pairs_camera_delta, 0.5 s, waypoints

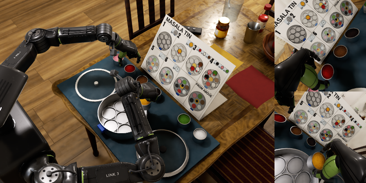R 33 39 1280, 1 60 80, 77 -51 38, 33, tips 15 14 125, 15 79 125, 6 45 63, -10 42 56, -22 42 51. L -37 -140 1453, 0 61 79, -97 18 -15, 45, tips 15 -6 124, 15 -88 125, 6 -44 75, -10 -40 66, -22 -39 60. Base. Camera 1158, 0 -61 -79

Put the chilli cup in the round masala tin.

R: position x=-96 y=+20 z=-7 rotation rx=-0.2 ry=-0.6 rz=+0.5 grip=-14 thumb thumb_x=+1 thumb_y=+12 thumb_z=-1 index index_x=+1 index_y=-12 index_z=-2 middle middle_x=+0 middle_y=+0 middle_z=+0 ring ring_x=+0 ring_y=+2 ring_z=-1 little little_x=+1 little_y=-1 little_z=+0 | L: position x=+1 y=+0 z=+0 rotation rx=+0.1 ry=+0.0 rz=-0.2 grip=-1 index index_x=+1 index_y=+0 index_z=+0 middle middle_x=+0 middle_y=+0 middle_z=+0 ring ring_x=+0 ring_y=+0 ring_z=+0 little little_x=+0 little_y=+0 little_z=+0 | base forward=+0 left=+0 turn_left=+0.0
